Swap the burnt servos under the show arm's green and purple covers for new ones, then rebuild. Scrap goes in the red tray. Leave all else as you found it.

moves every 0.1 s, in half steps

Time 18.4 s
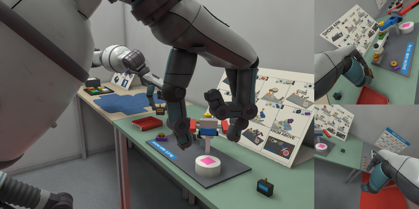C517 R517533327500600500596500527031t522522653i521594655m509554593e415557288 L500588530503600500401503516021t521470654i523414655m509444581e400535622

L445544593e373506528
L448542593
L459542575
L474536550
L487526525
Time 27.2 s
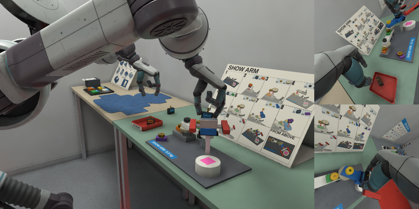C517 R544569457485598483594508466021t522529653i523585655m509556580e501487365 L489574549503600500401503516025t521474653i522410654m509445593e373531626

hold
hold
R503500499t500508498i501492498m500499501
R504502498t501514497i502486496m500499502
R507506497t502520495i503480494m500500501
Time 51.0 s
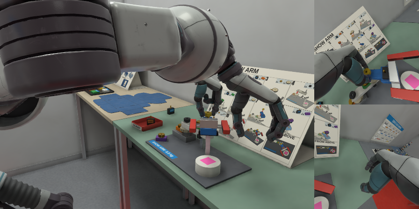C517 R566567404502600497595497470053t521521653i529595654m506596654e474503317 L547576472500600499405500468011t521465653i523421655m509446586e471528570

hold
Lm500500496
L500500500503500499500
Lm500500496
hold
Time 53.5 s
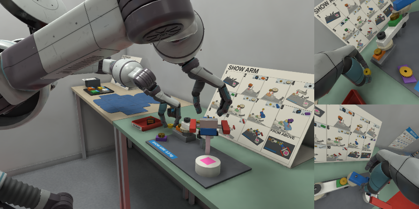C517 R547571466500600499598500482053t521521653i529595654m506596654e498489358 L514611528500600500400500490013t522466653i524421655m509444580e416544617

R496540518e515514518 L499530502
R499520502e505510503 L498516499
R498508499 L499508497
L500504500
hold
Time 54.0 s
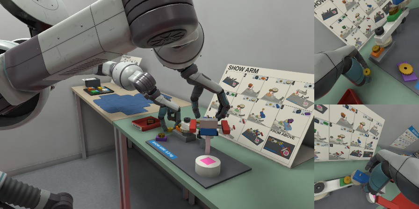C517 R546575467500600500598500483053t521521653i529595654m506596654e500491360 L514614528500600500400500490013t522466653i524421655m509444580e415546617

hold
hold
R500512500 Lt501495499i500505499
R500526500500498500500t500501500i500499500m500498500 L500502500t500498500i500502500
R500534500t500505500i500496500m500495500 Lt500501500i500499500
R500532500m500495500
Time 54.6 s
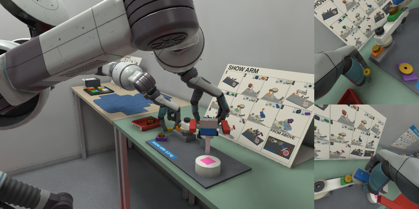C517 R546579467500600500599500484050t521523653i529594654m506593654e501493361 L514614528500600500400500490014t522467654i524421655m509444580e415546617

R502520501i500496500m500495500 Lt500501500
Rt500503500i500496500m500495500 L500500500i500498500
R500500500t500503500i500496500m500495500 L500486500t500503500i500496500
Rt500503500i500496500m500495500 L500474500t500507500i499490500m500501504
Rt500503500i500496500m500495500 L500476500m500500507
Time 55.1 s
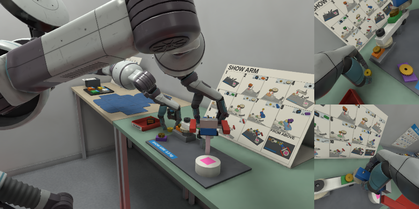C517 R546582467500600500599500484038t522528653i529587654m506586655e502494361 L514611528500600500400500490021t521471654i523415655m509445581e415545617

Rt500503500i500496500m499500500 Lt500503500m500500507
Rt500503500i500496500 Lt500499500m500500507
Rt500504500i500501500m500501499 Lt500499500i499500500m499501506
Rt500499500i501500500m500499500
Rt501513497i500490498m501494498 Lm500500502
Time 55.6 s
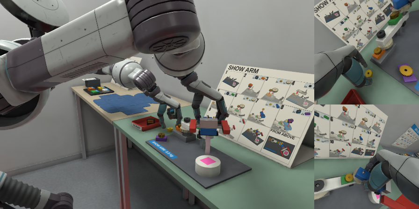C517 R546582467500600500599500484034t522531653i530586655m506586655e502494361 L514610528500600500400500490025t521474653i522410655m508446592e415545617

Rt502528492i500480495m501489497
Rt504538486i499474491m501486495
hold
R500494500t504538486i500474491m500485495
R500488500
R500474500
R500460500e493488496
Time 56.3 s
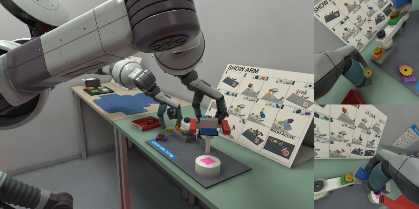C517 R546580467500600500599500484029t522533653i530583654m506584655e501493361 L514610528500600500400500490025t521474653i522410655m509446593e415545617

R499450502498500499500
R500450500
R506452487 L501492498t500502500i500499500
R516452463 L502476497i500498500
R528464431e470504437 L508450484498498499500
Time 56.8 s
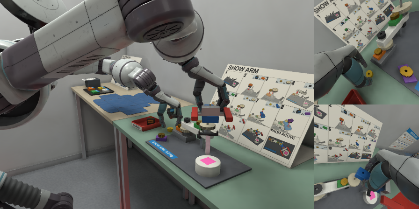C517 R548568464500600500599500484029t522533653i530583654m506583655e498488357 L514609528500600500400500490027t521475653i522409655m509446593e415544617

R537478405e465518420 L516428465498494499500t500504500i499496499
R542492392e460526412 L531420446496488500500t500501500i499499500
R543498391e456526415 L541426429494484499500t500504500i499497500
R543504391e455528421 L548438417492482498500t500502500i500499500
R543502391e454530425 L551450409492480498500t500505500i500496500e603482434
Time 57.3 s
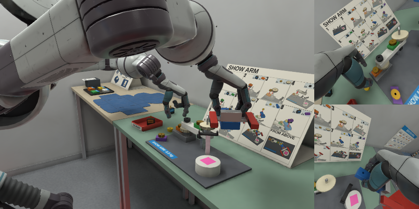C517 R558565439500600500599500484029t522533653i530583654m506583655e488494336 L522591514502600495402501480033t521479653i521405655m509446593e431538609

R542500390e452532429 L555458407492478498500t500501500i500499500e604484425
R541500391e454530437 L554464404493478496500t500503500i500497500e600486420
R541504391e455532440 L553472401493480496500t500506500i500494500e596492416
R540502396e459530449 L555474402493480496500t500507500i500493500e590494410
R535500411e466526460 L554478404493478496500e584496408
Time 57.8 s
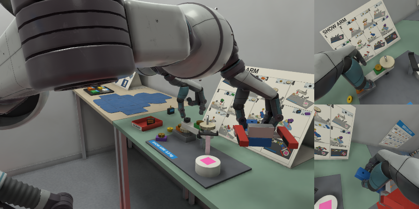C517 R569566411499600500599501484029t522533653i530583654m506583655e476503320 L536582490506599489408501462043t521485654i521398655m509446593e456535589

R525500436 L553484406493478496500e577498409
R513500463 L543494421493482496500e561502420
R505498484 L531504446495488497500
R501496498 L517510473
R498496503497500498500
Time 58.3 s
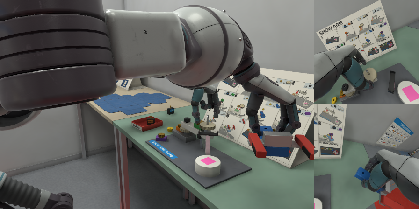C517 R573566402500600501599501484029t522533653i530583654m506583655e473505315 L546581472509599486414501450046t521487653i521397655m509446593e470536572

hold
hold
hold
L498512499
L500524500500498500500t501497500
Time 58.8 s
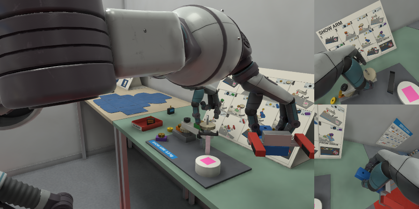C517 R573566402500600500599499484029t522533653i530583654m506583655e473505316 L546582472510598486414501450046t521487653i521396655m509446593e470537572

L500532500t501493500i500503500
L500530500t500494500
L498520499t500496500i500503500
R500498500 Lt500497500i500504500
Lt500497500i500505500
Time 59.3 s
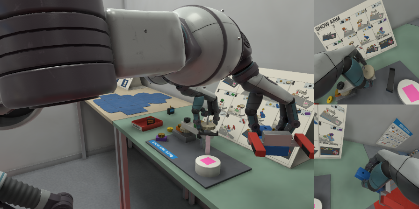C517 R573566402500600500599500484029t522533653i530583654m506583655e473505316 L546588472510598486414501449037t522480653i521400655m509446593e470540572

Lt500497500i500505500
Lt500496500i500501500
L500500500t500498499i500504499
Lt500494499i501508499m500500497
Lt501491499i502512499m500501496
Lm500500496
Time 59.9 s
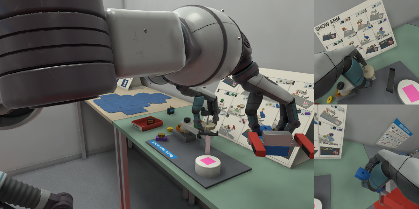C517 R573566402500600500599500484029t522533653i530583654m506583655e473505316 L546588472510598486414501449033t521479653i522404655m509446589e470540572

Lt501489499i501511499m500500496
Lm500500496
Rt505538485 L500494500t501491499i501510499m500500496
L500484500t501492499i501509499m500500496e501484498
L500470500t501493499i501508499m500500496
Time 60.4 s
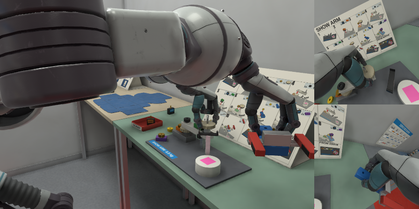C517 R573566402500600500599500484029t522533653i530583654m506583655e473505316 L547586472510598486414502449033t522479653i522404655m509446583e470539572

L498456499t500493499m500500496
L498450499i500507499m500499497
L498446499t500494499
L497438498i501507499e503462495
L492424498e502452497
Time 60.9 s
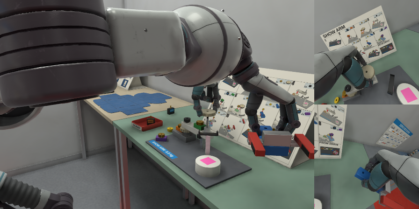C517 R573566402500600500599500484029t522534653i530583654m506583655e473505316 L546574472510598486414501449034t521479653i521404654m509445579e470533571

L475424487i501506500e503456495
L448442470e507466485
L430480457e510484480
L424526456e510510483
L431570460e511538486
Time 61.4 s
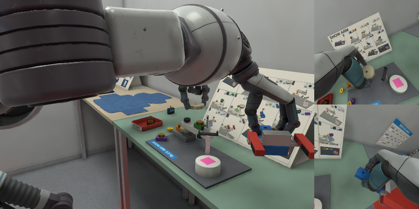C517 R573566402500600500599500484029t522534653i530583654m506583655e473505316 L532566463511598486414502449034t521479653i522404655m509445579e472527568

L446594469e509552489
R502498501 L462604477e506556490
L472612485e502560492
L481612489t501494500m500500501e499562497
L486612492e498562496
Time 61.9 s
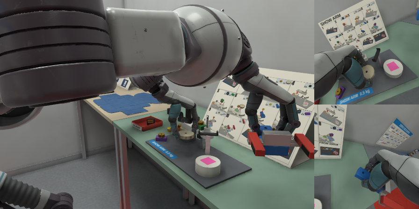C517 R573566402500600500599499484029t522534653i530583654m506583655e473505316 L524591459510598486414502449034t521479653i522404655m509445580e473541566

L493604496e495558497
L497588498t501493499e494548499
L497566501
L497542501
L500522500
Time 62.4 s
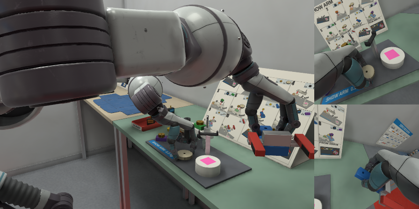C517 R573566402500600500599500484029t522534653i530583654m506583655e473505316 L523611458510598486414501449034t522479653i522404655m509445580e472552565

L502510501
L500506500
hold
L500504500
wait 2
L500502500t500497500i500503500
L500500500501500498500t500499500i500501500
Lt500501500i500499500
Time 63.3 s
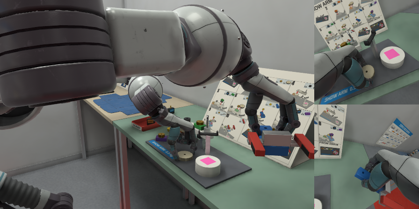C517 R573566402500600500599499484029t522534653i530583654m506583655e473505316 L523612458510598485414501449035t522479653i521403655m509445580e472553565

Lt500501500
Lt500502500i500499500
L500498500i500499500
L500486500t500506500i500495500m500500501
L500468500t500503500i500499500m500501504e504478500
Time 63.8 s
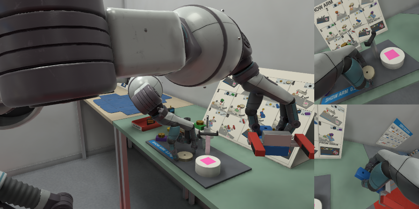C517 R573566402500600500599500484029t522534653i530583654m506583655e473505316 L523610458510598486414502449041t522483653i521399655m509445581e472553565

L500450500t500503500i500498500m500501507e506466501
L500434500t499499500i500501499m500501511e505460503
L502418504502500501500t499497500i500502499e504454505
L506404509t500489499i501509499m500500502e503446507
L512398514503500502500t500498500i500502500m500499501e502440504
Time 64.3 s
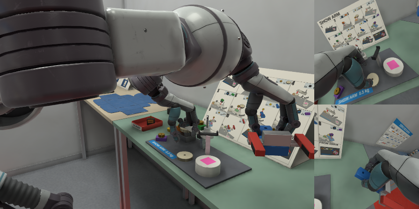C517 R573566402500600500599500484029t522534653i530583654m506583655e473505316 L524591459510599486414502449032t521477653i522405654m509446591e473542566

L517400522505500503500t500498500i500503500e498438511
L528408536507500504500t500498500i500503500e493440515
L538422549510500506500t501489499i501512499m500500497e491444515
L551444562513500506500t500499500i500501500m500500501e486458522
L557472568515500507500t500499501i500501501e487466518
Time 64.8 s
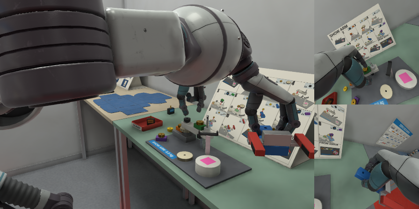C517 R573566402500600500599499484029t522534653i530583654m506583655e473505316 L533572471506600495414503450025t521473653i522410654m509446592e471528569

L556516565513500506500t500500501i500501500m500500502
L547550554511500505500t501489498i502512498m500500497
L528576536508500502500t500499500i500501500m499500500
L513574517t500493499i500505500m500500499e498534503
L504564505t499505501i499495501m500500502e500528500
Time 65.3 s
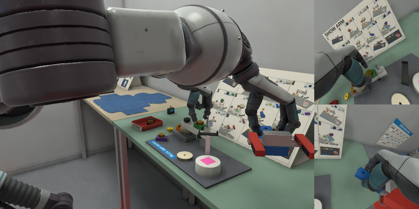C517 R573566402500600500599500484029t522534653i530583654m506583655e473505316 L541585481502600502414503450016t522467652i523416654m509446592e469532573

Rt505537486m501484494 L500548500t500502501i500499501e499522502
L500536500t500499501i500501501
L500524500t500495500i500504500
L500514500t500494500i501506500
Lt500495500i501506500
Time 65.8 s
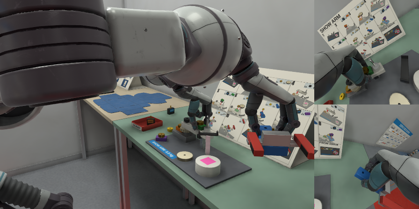C517 R573566402500600500599499484029t523533653i531583654m507583655e473505316 L541592481503600502414503450013t521465653i523418655m509446593e469536573

Lt500496500i501505500
Lt500495499i500505499
Lt501484495i502516495m500500497
Lt502474491i504527490m500501496
Lt503471490i505529489m500501496
Lt503470490i505530489m500500496
Lm500500496
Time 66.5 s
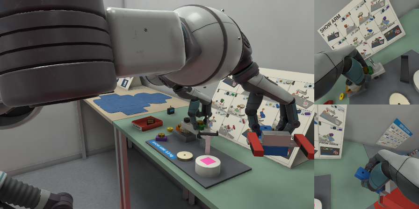C517 R573566402500600500599500484029t523533653i531583654m507583655e473505316 L541592481503600502414503449009t521463653i523421655m509446588e469536573

Lm500500496
Lm500500496
L500496500
L499488502m500500496
L499482502
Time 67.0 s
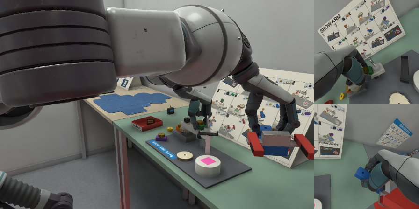C517 R573566402500600500599500484029t523533653i531583654m507583655e473505316 L541592481503600502414503449009t521463653i523421655m509446582e469536573

L498480499
Rt503538485m500485493 L498488499m500499498
hold
hold
hold
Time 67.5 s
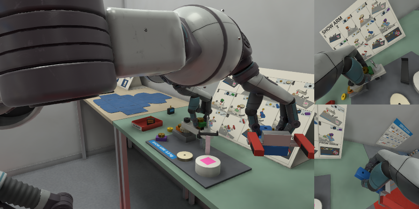C517 R573566402500600500599500484029t523533653i531583654m507583655e473505316 L541589481503600502414503450009t521463653i523421655m509445579e469535573

hold
L500492500t504473491i505527490m500499500
L500484500t503480493i503521493
L500474500t503484495i503517495
L496466500t502487496i502514496e500476500
L483454497t502489497i502511497
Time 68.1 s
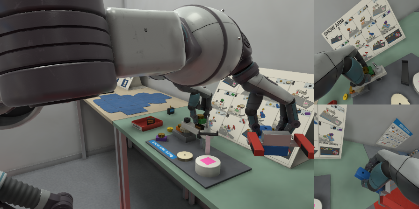C517 R573566402500600500599500484029t523533653i531583654m507583655e473505316 L541585481503600502414503450011t521463653i523421655m509444579e469532573

L466452491t501490498i501510498
L436482482t501491498i501509498
L416520477t501492498i501508498e498488503
L414558476i501508498e500482500
L425578477t501493499i501507498e504504493
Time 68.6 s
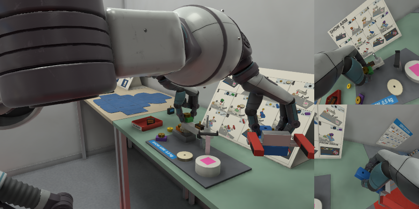C517 R573566402500600500599500484029t523533653i531583654m507583655e473505316 L526584477504600502414504450011t521464653i523420655m509444579e469528574

L442596483e506540490
L461604490501500503500e505558491
L479596496e502552497
L489578498t501493498i501506498m500500501
L496552500
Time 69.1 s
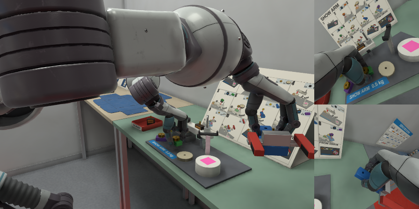C517 R573566402500600500599500484029t523533653i531583654m507583655e473505316 L516606474503600502414504450012t521464654i523420655m509444579e470539572

L498530499
L500516500i501506499
L500508500
L500504500
hold
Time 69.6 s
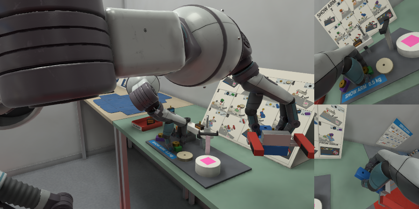C517 R573566402500600500599499484029t523533653i531583654m507583655e473505316 L516612474503600502414503450011t521464653i523420655m509444580e469543572

hold
Lt500497499i500504499
L500500500t501500500i500501500
Lt500501500i500499500
Lt500501500
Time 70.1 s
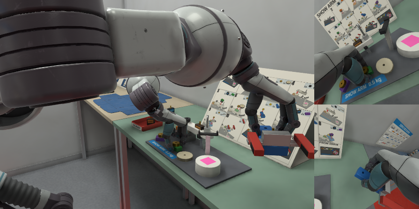C517 R573566402500600500599500484029t523533653i531583654m507583655e473505316 L516612474503600502414503450013t521464653i523418655m509444580e469543572

Lt500501500i500499500
L499496502t500502500i500499500
L499484502t500506500i499495499m500500501
L500468500t500503500i500499499m500501504e502476501
Rt502538486i499475492 L503448499i500499500m500501508e502464501
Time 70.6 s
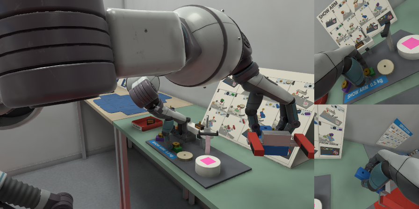C517 R573566402500600500599500484029t523533653i531583654m507583655e473505316 L516609474503600502414503450019t521469653i523415654m509444581e469541572

L506430501m500501509e500458504
L517414506m500500503e498452503
L531404510i500501500m500500503e497446505
L550406514m500500503e497446501
L567418517m500500504e497454501
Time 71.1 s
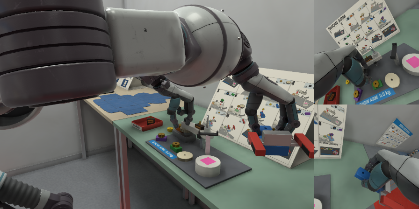C517 R573566402500600500599499484029t522533653i531583654m507583655e473505316 L524586477503600502414503450017t521468653i523416655m509446591e469528573

L584440523e498468499
L589466526e500480496
L569510521
L544546513
L519562507
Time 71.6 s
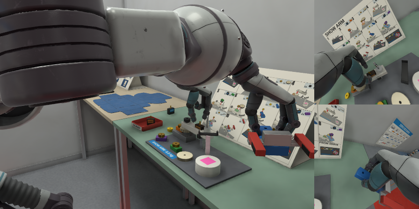C517 R573566402500600499599499484029t522533653i531583654m507583655e473505316 L541585481502600502414503450017t521468653i523416655m509445592e469526573

L506552501i500502500
L500538500t500496500i500505500
L498526499i500505500e501508498
Li500505500
Lt500497500i501505500
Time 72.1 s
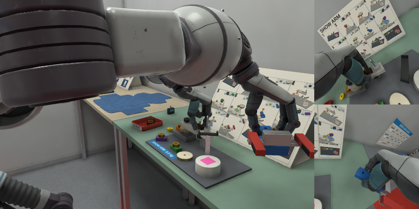C517 R573566402500600500599499484029t522533653i531583654m507583655e473505316 L541592481503600502414503450011t521465653i523421655m509445592e469531572

Lt500497500i501506500
L499502502i501506500
Lt500497500i500501499
Lt500496500
Lt500499500i501505499
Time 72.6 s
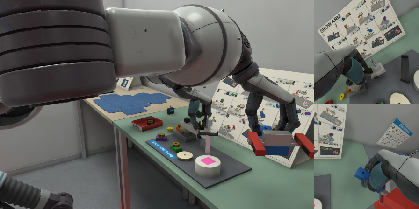C517 R573566402500600500599499484029t522533653i531583654m507583655e473505316 L541592481503600502414504450007t521461653i524423655m509445592e469531573

Lt500497499i501510498m500500499
Lt501493498i502514497m500501496
Lt501491497i502513496
Rt504538486m500484493 Lm500500496
L498498499t501493498i502511497m500500496
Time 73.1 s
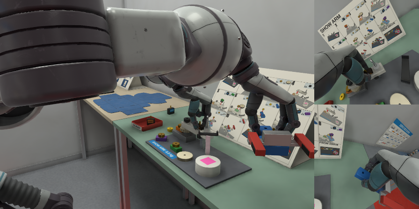C517 R573566402500600500599500484029t522533653i531583654m506583655e473505316 L541592482503600502414504450005t522461653i524426655m509446588e469531573

L498492499i501510498m500500496
L498478499t500494499i501509498m500500496
L497462498t500495499m500500496
L491446504m500500496
L482436515500502500500i501507498m500499497e485466521
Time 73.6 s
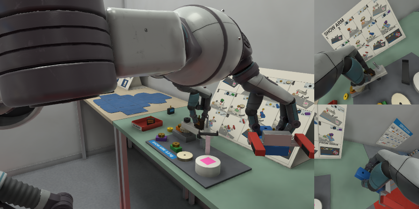C517 R573566402500600500599500484029t522533653i531583655m506583655e473505316 L540584482503600502414504450006t521462653i524427655m509446581e469528573

L464442536500506500500e468462541
L443458559500510500500t501494499e446474570
L428480576500512500500i501506498e428490587
L421498583500512500500e418502593
L421510583499514502500e409508592
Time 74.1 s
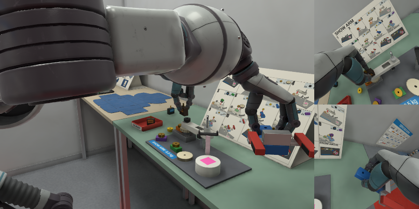C517 R573566402501600500599499484029t522533653i531583655m506583655e473505316 L527577496504600502410505457007t521463653i524427655m509445580e454523590

L419522582501514503500e404516589
L422524581501514503500e396518586
L421528580501514503500e390520580
L423526580499514502500e381522575
L423528580500514500500e374522568
